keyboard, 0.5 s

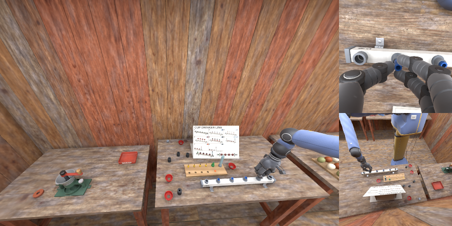R 650 778 481, -2 100 2, -100 -2 -5, 0, tips 0 -13 177, 15 12 178, -15 8 179. Base. Camera 883, 0 49 87, 100 1 0

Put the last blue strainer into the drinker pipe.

> f8 w1
